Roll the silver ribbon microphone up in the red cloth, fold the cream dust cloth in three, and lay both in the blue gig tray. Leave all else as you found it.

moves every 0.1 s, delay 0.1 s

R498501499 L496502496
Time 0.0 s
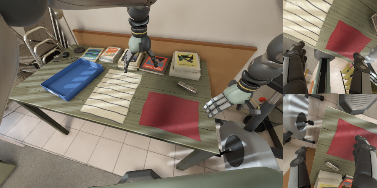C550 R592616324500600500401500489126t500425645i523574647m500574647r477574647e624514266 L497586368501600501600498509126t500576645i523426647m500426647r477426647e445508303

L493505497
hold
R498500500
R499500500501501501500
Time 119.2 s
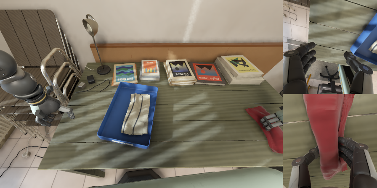C551 R687658322500600500400500500041t500469644i523527646m500527646r477528646e640557265 L406624314500600499598501518077t500548645i523453646m500453647r477453647e362531254

R472474499
R462474500
R453477502499502500500
R446481503
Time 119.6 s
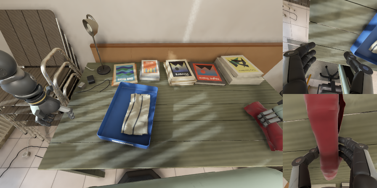C551 R675649323501600501400501502041t500469644i523527646m500527646r477528646e643555256 L406624314500600500598500518077t500548645i523453646m500453647r477453647e362531254

R440484504500502500500
R438486504
R436488505499502501500
R435490505499502501500
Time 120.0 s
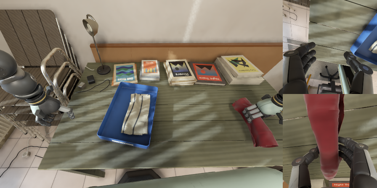C551 R646642327502600501400502505041t500469644i523527646m500527646r477528646e644556250 L406624314500600499598501518077t500548645i523453646m500453647r477453647e362531254

R434490505499502501500
R435490505500502501500
R434490506500502501500
R434490505
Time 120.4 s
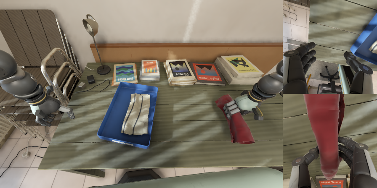C551 R621639329502600501400501508041t500469644i523527646m500527646r477528646e644554254 L406624314500600499598501518077t500548645i523453646m500453647r477453647e363531254

R435490506499502501500e480480557
R435491506500502500500e474473561
R437489506500502500500e469471561
R436489505500503500500e462469562
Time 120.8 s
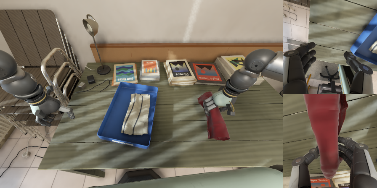C551 R593635333501600501401501510041t500469644i523527646m500527646r477528646e639548270 L406624314500600499598501518077t500548645i523453646m500453647r477453647e363531254

R437490505e456471561
R436490506500502500500e452477559
R437492506500502501500e446478555
R436493506500502501500e441479551
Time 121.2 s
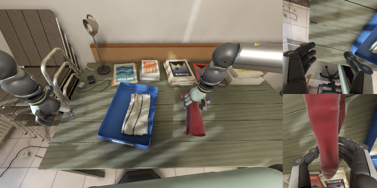C551 R564631336501600501401501513041t500469644i523527646m500527646r477528646e625536290 L406624314500600499598501518077t500548645i523453646m500453647r477453647e363531254

R438493506500502500500e439486547
R438495506500502500500e438495543
R440498505500502501500e439500537
R441500505500502501500e438504532
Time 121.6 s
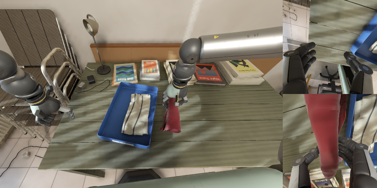C551 R537629339501600500401501516041t500469644i523527646m500527646r477528646e604529306 L406624314500600500598500518077t500548645i523453646m500453647r477453647e363531254

R441501505500502501500e437506528
R441501505500502500500e436508524
R443501505500502500500e436510519
R444502504e437512514
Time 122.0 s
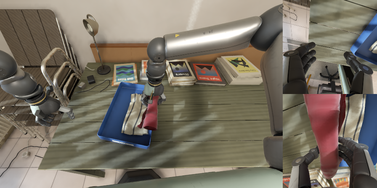C551 R511630342501600500402501519041t500469644i523527646m500527646r477528646e580528317 L406624314500600500598500518077t500548645i523453646m500453647r477453647e363531254

R449501503501502501500e441511509
R458500503e449511505
R470500501e459512503
R482501500e470509501
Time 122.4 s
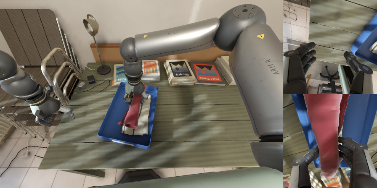C551 R490630344501600500402501521041t500469644i523527646m500527646r477528646e559530320 L407625314500600500598500518077t500548645i523453646m500453647r477453647e363531254

R493500499500501500500e480508501
R499499498e486508501
hold
hold
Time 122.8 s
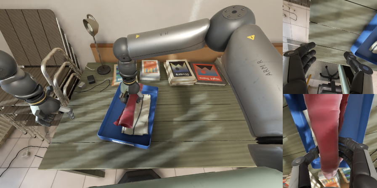C551 R487630345501600500402501522041t500469644i523527646m500527646r477528646e554530320 L407624314500600499598500518077t500548645i523453646m500453647r477453647e363531254

hold
hold
hold
hold
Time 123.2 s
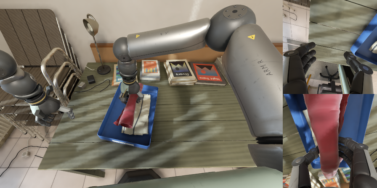C551 R487630345501600500402501522041t500469644i523527646m500527646r477528646e554530320 L406624314500600500598500518077t500548645i523453646m500453647r477453647e363531254

hold
hold
hold
R501507497
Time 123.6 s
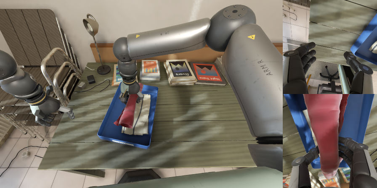C551 R487630345501600501402501522041t500469644i523527646m500527646r477528646e554530320 L406624314500600500598500518077t500548645i523453646m500453647r477453647e363531254

R500516497499499501500
R497527498
R495535499
R491536499
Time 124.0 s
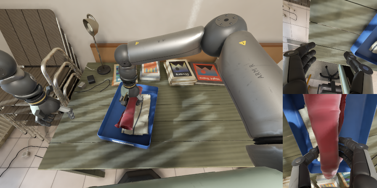C551 R485639345500600500402500521041t500469644i523527646m500527646r477528646e553535321 L406624314500600500598500518077t500548645i523453646m500453647r477453647e363531254

R488533499
R486524500
R484518501
R482514502e466517495
